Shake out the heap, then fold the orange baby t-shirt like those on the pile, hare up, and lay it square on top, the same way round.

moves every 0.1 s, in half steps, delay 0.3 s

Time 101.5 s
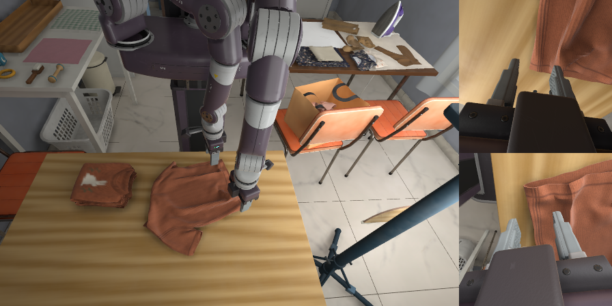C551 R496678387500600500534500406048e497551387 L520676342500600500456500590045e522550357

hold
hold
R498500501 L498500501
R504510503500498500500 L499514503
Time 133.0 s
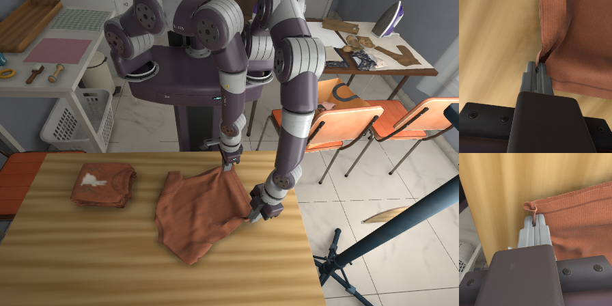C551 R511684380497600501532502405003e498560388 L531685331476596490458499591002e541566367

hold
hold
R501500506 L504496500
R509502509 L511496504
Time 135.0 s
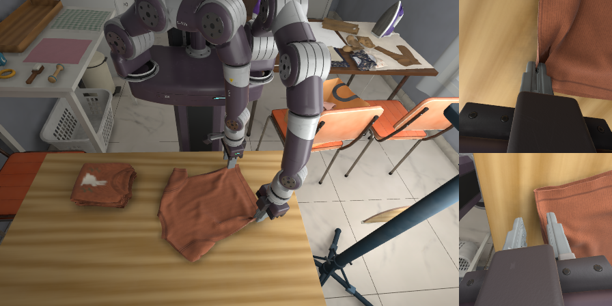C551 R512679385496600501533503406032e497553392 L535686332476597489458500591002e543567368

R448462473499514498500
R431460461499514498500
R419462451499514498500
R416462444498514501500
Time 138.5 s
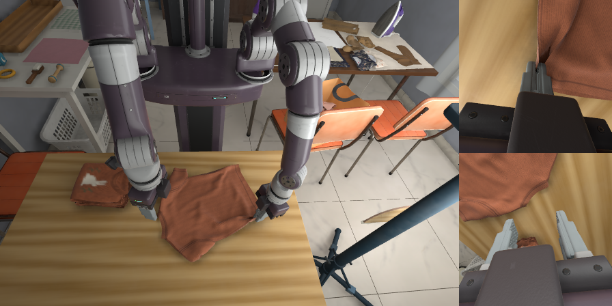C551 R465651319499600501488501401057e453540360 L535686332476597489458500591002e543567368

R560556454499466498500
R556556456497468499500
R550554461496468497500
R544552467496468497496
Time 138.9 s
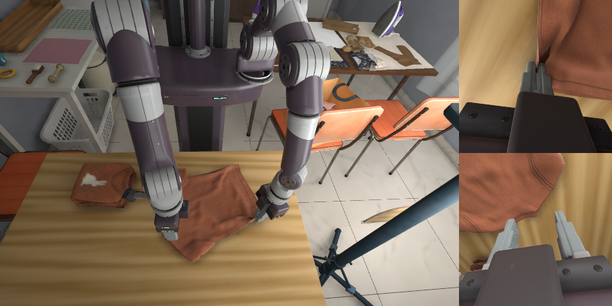C551 R478663309499600502512502401054e461556353 L535686332476597489458500591002e543567368

R530548476497468499500
R520542486497470499500
R510538493499480498500
R503534496
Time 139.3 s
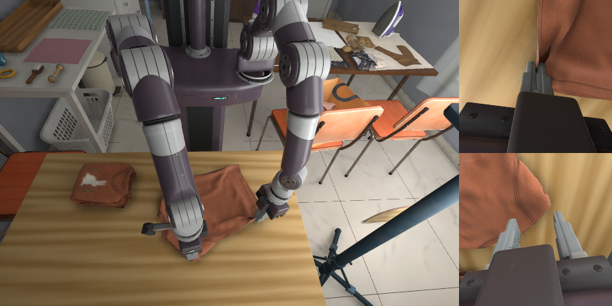C551 R487674302499600501535501406050e466573350 L535686332476597489458500591002e543567368

R498532501
R498528501497500499500
R499522503
R499516503
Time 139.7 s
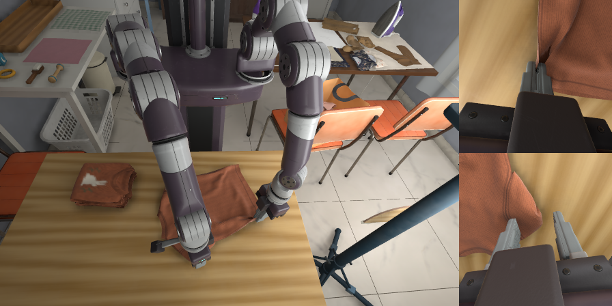C551 R488682301499600501543501410050e467582349 L535686332476597489458500591002e543567368

hold
hold
R496502502
hold
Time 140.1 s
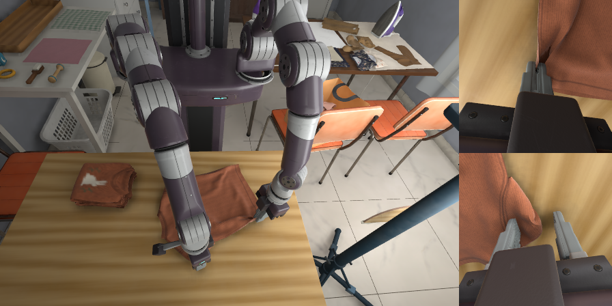C551 R489686301499600500543500410050e467585349 L535686332476597489458500591002e543567368

R497502504500500500493
hold
R497502504500500500493
R496502506
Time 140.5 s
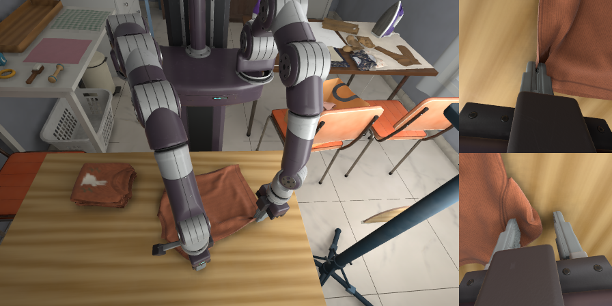C551 R488686301499600500543501410043e467585349 L535686332476597489458500591002e543567368

R495502507500500500493
R494502510
R494502510498500501492
R496502509
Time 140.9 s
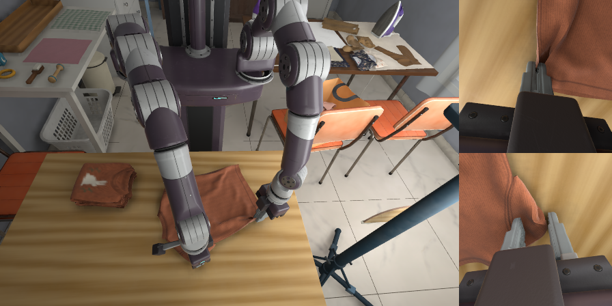C551 R488686301500600501543501410029e467584349 L535686332476597489458500591002e543567368

R496502509500500500493
hold
R496504506
R496502506
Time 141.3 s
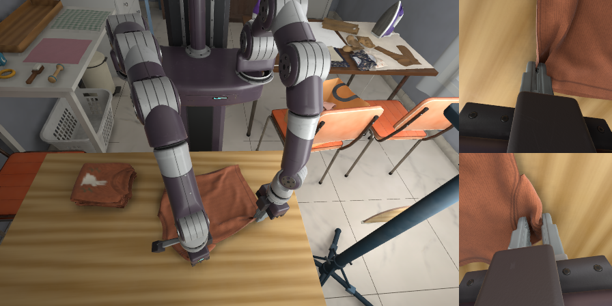C551 R488686303499600500543500410014e467582350 L535686332476597489458500591002e543567368

R496502506500500500495
hold
hold
R497502504
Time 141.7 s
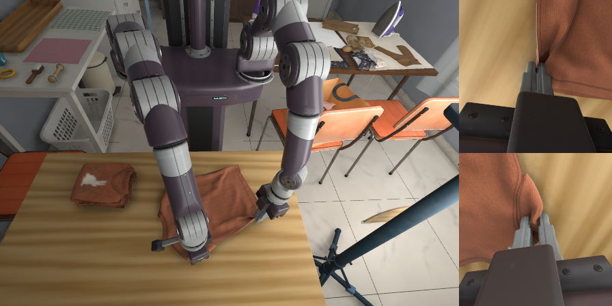C551 R487686303500600500543500410008e467582350 L535686332476597489458500591002e543567368

R497502504500500500495
hold
hold
hold
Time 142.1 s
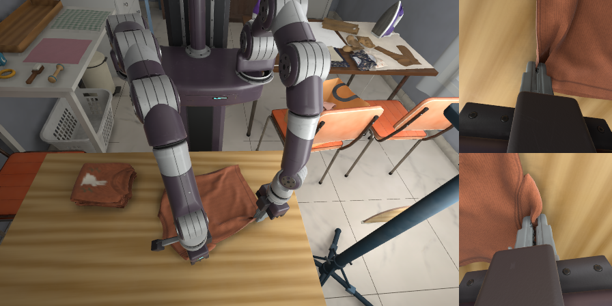C551 R487686303500600500543500410004e467582350 L535686332476597489458500591002e543567368

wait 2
R496488505497500499500 L499488503506500486500
R496474506495500498500 L499478503510498475500
R495466507492500497500 L496474505511498472500
R496466509492500497500 L496476506508498476500
R496468509491500496500 L496478506505500479500
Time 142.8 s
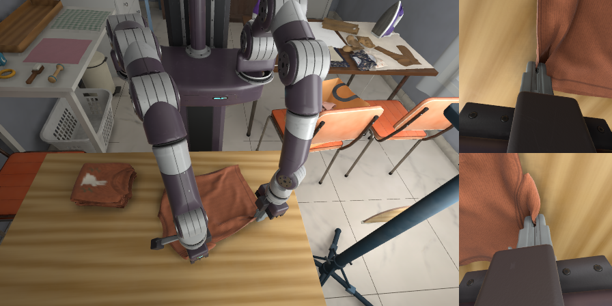C551 R487684304501600498543498410004e466578350 L536684333485599493458500591002e540563365

R495474512491500496500 L496480506500500487500
R493474513490500494500 L494482510495500494500
R490476516488500495500 L493482513489500496500
R489478522487500496500 L492482515486500498500
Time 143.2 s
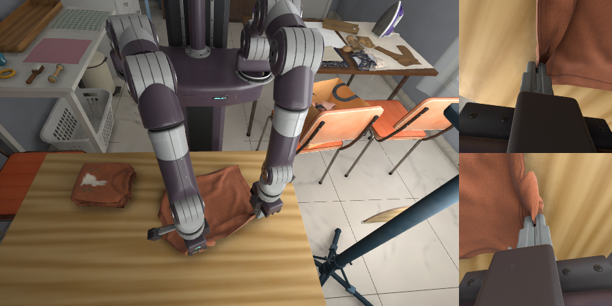C551 R486678305503600491543490410004e466568352 L535680334499600496458504591002e534557362

R489480523486500494500 L491484518481500498500
R489484526486500494500 L491486518479500499500
R486488525486500494500 L489490519478500500500
R489494523486500494500 L489496519479500499500
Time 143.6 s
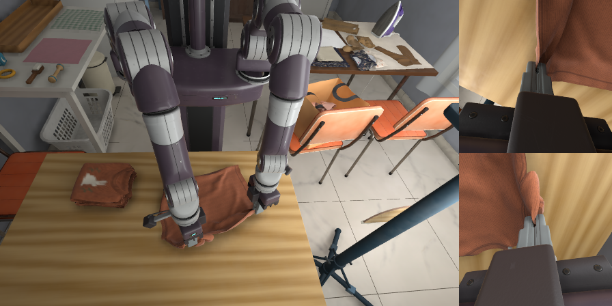C551 R484673309508598481543480412004e464559355 L534676336501599485458514590002e533552365

R490500521487500493500 L491500518482500500500
R492506520487500493500 L493504517484500499500
R491508522486500494500 L491506518484500499500
R491510522486500494500 L491508518482500500500
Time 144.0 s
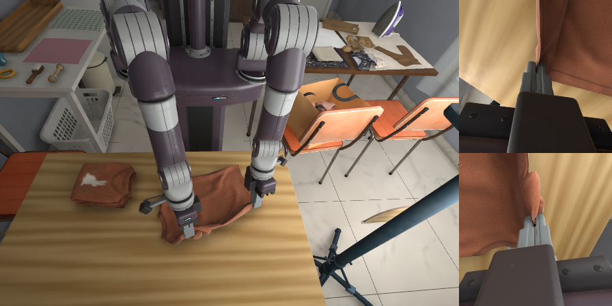C551 R482672314513595470541468415004e463555358 L532675340501595469458528586002e531551368

R491512522486500494500 L491510518482500500500
R493514522485500492500 L492512515482500500500e497530490
R494516519485500492500 L494512514483500502500
R489516514486500494500 L494512514485500501500
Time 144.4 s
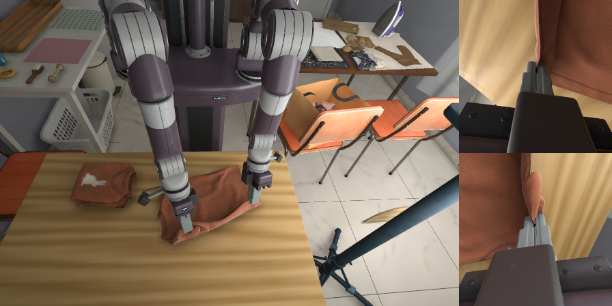C551 R480675319518590461539457419004e463556358 L530678344501591458458539582002e530555369

R487518514485502497500 L493514513485500501500
R489520514487502496500 L495514512485502501500
R493522513487500496500 L496514511485502501500
R494520510488500495500 L497512508488500499500
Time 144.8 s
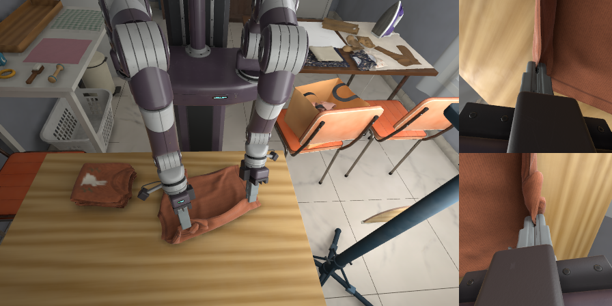C551 R478679322521585451537447424004e463561358 L529681346500585448457547577002e530562368

R496510506 L496508506
L497502504497500499500
L499498503
hold
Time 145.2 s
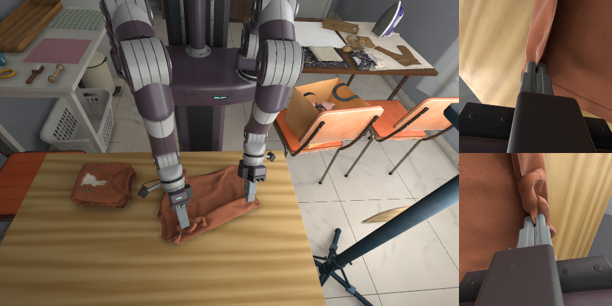C551 R478683323523581446535441427004e463567357 L528683347500582443458552574002e529568367

hold
hold
hold
R502496499500500500510 L499498498500500500510
R503496496500500500513 L503496496500500500515
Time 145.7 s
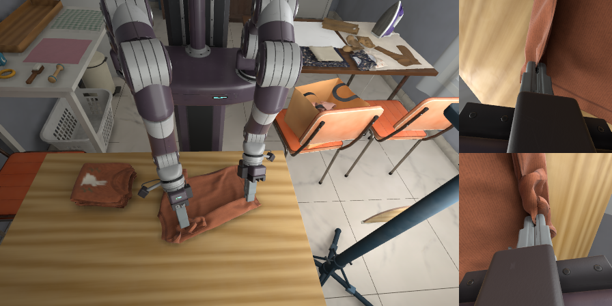C551 R478683323523581446535442427004e463567357 L528683348500582442458552574002e529568367

R504494494 L504494494
R503494492500500500509 L504494494499498498509
R502492495 L504494495
R501492497 L504492498
R499488503 L501488502
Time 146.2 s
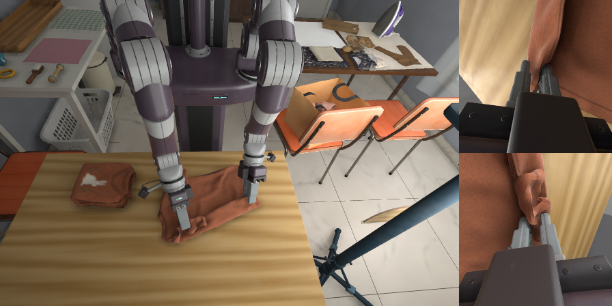C551 R479682321523581447535442427026e463567357 L529682346500582442458552574026e530567367

R497482508 L499482507
R496474513 L498474514
R493472517 L498470519
R491470518 L499470521
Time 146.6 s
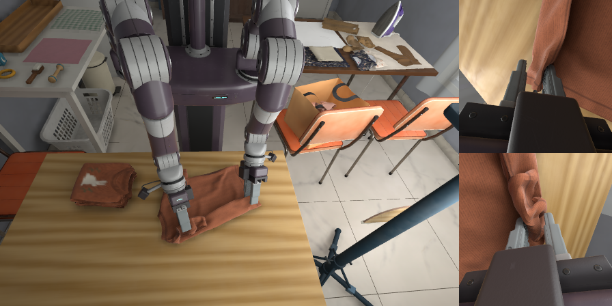C551 R479680321523581447535442427026e463564358 L530680346501582442457553574026e530565368

R489468519500500500503 L499470521502500499503
R488468520512506501500 L498470523512500501500
R485468523523512502505 L499470525521500501500
R480466526529516503500 L498468528527500500500
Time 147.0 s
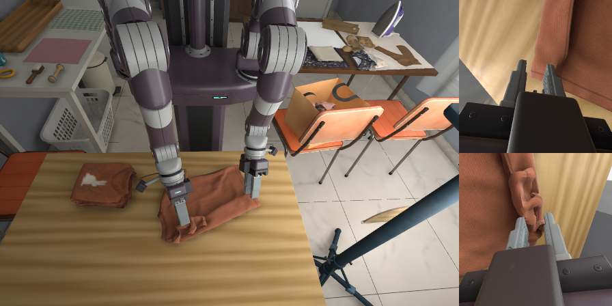C551 R477674325523581447535442427026e462558360 L530675350501582442457552574027e530559370

R474464529530516505503 L498468530530500501505
R470462529530518505500 L497466533528500502500
R468464530529518508503 L498466535528500502503
R466464531529518508500 L498468535530500501500
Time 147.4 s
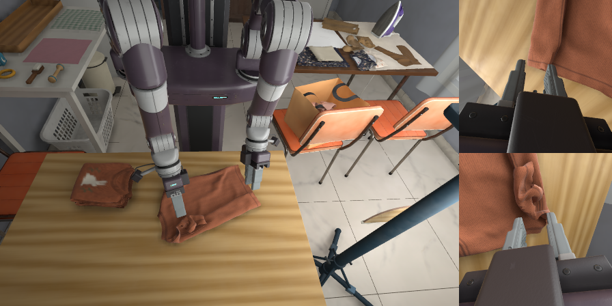C551 R473666331517590460528457414035e459546364 L529667356500591458457538582034e530546374

R469466532529518508503 L499468534529500499503
R472468528528518506500 L498470530527500500500
R472472525529518508503 L497474529528500502503
R475476522529518508500 L498480523530500501500
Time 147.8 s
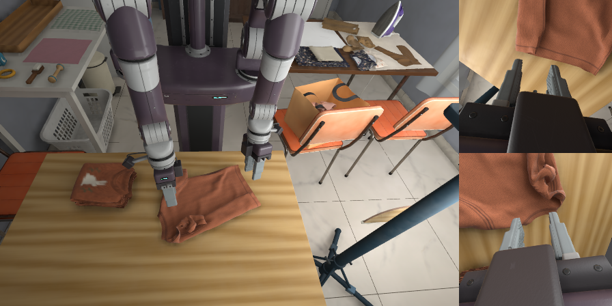C551 R466659337508597478518477404041e455536368 L529660363500597477457521588040e529535380

R480482517527518509500 L500484518527500500500
R489490510517512507500 L498490510518500500500
R497496504506504504500
hold
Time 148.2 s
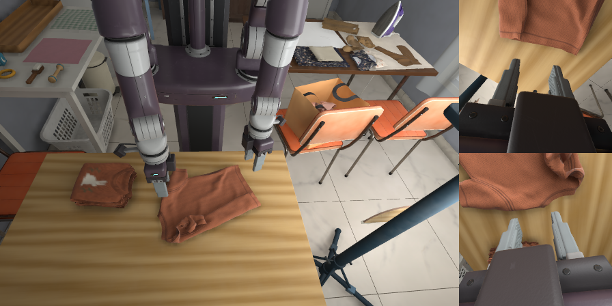C551 R461654341501600497506497400044e452532368 L529656368500600497457503590043e529530382

R499498503
R501500502500502500500
R506506495500514500500
R512512489500528500500
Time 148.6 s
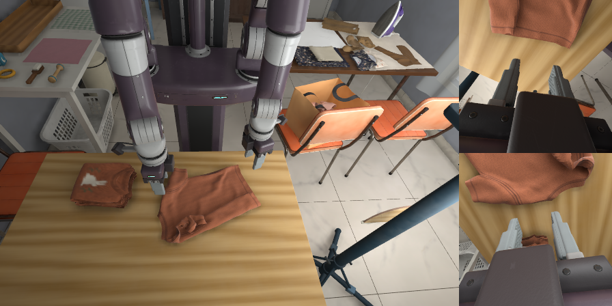C551 R461653342499600500504500400044e452532368 L529656368500600500457500590043e529529382

R517514485500534500500
R520516483500534500500
R524518481499534498500
R525520478499534498497
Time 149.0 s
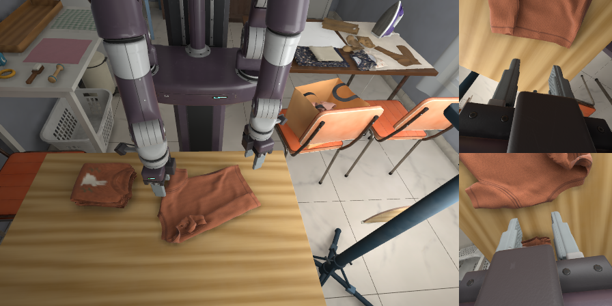C551 R463656339499600500487500401044e454535366 L529656368500600500457500590043e529530382

R525522478500534500500
R525522478500534500500
R527522477497534499500
R527522477497534499500
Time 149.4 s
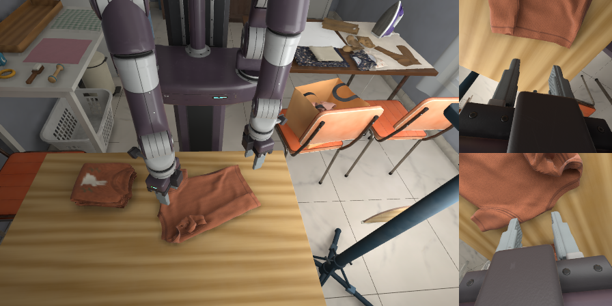C551 R468659335499600501465501406041e458541362 L529656368500600500457500590043e529529382

R527522477499536498500
R525520478499534498500
R525520478500534500500
R524518481500534500500
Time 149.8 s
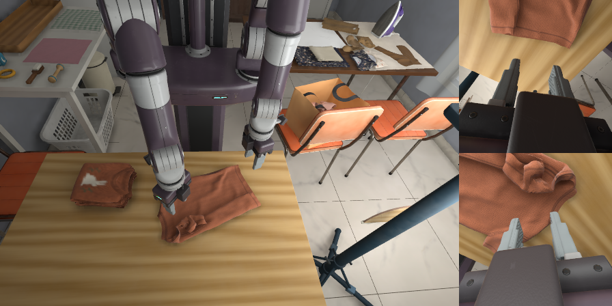C551 R473665330499600500442500418041e461547359 L529656368500600500457500590043e529529382

R520516483499534498500
R517514485497534499500
R514512488497534499500
R512508492499532498500
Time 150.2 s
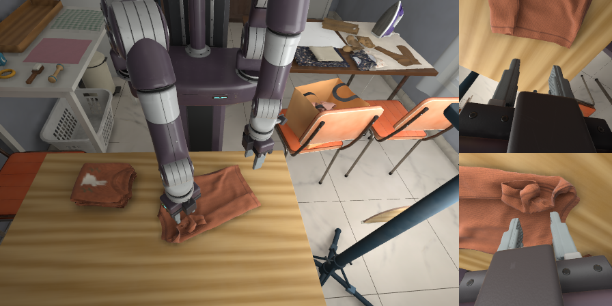C551 R479669325499600501423500436041e464553357 L529656368500600500457500590043e529529382

R505504497500520500500
hold
hold
R498498501
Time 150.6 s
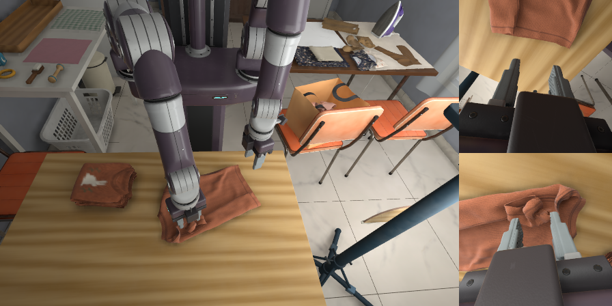C551 R482672322500600500410500456041e466556356 L529656368500600500457500590043e529529382

hold
hold
R500510500500500500497
R500522500
R500532500
